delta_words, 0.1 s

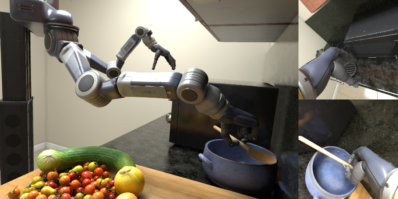R 273 200 569, 28 95 10, 95 -29 12, 1, tips 17 34 106, 19 56 108, 7 45 63, -10 43 56, -22 42 51. L 81 -5 1211, 10 98 -15, -99 8 -14, 96, tips 15 12 123, 21 -106 124, 4 -106 125, -13 -107 122, -28 -104 102. Camera 309, 1 15 99, 100 -6 0

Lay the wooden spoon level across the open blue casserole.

R right 1 down 13 near 1 close 1t501505497i501494497m500500500r500500500l500500500 L right 0 tipaway 0
